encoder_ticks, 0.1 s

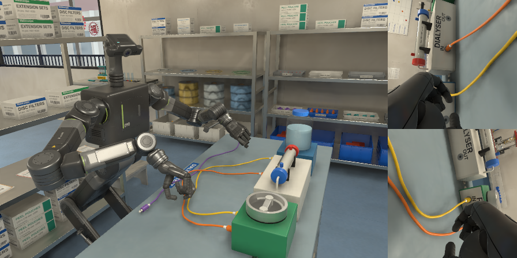R joints 58 64 -58 121 42 -69 13, 493 -290 66, 25 -39 -89, 83 56 -1, 9, tips 17 30 107, 18 64 108, 6 43 74, -10 40 66, -21 39 59. L joints 38 49 -33 116 36 -65 -16, 542 256 71, 50 34 -79, -64 76 -8, 9, tips 18 -30 106, 18 -64 108, 7 -43 74, -10 -40 66, -21 -39 60. Torso joints 270. Base. Camera 940 -1023 590, -45 84 -31, 89 46 -3
2711,2772,1386,3423,2524,1262,2198,9,17,30,107,18,64,108,6,43,74,-10,40,66,-21,39,59,2484,2606,1676,3366,2454,1314,1866,9,18,-30,106,18,-64,108,7,-43,74,-10,-40,66,-21,-39,60,270,0,0,2048

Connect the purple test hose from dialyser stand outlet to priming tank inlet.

2703,2726,1383,3505,2446,1044,2410,9,17,30,107,17,65,108,6,44,75,-10,40,66,-21,39,59,2421,2685,1745,3399,2460,1277,1967,10,18,-29,106,18,-64,108,7,-43,74,-10,-40,66,-21,-39,60,270,0,0,2048
